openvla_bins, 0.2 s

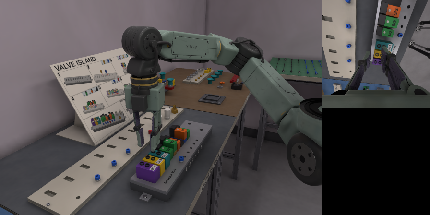R -35 84 618, 3 92 38, 96 9 -28, 26. Base. Camera 425, -2 -92 -38

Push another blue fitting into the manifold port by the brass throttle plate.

92 140 125 128 128 128 55 128 128 128
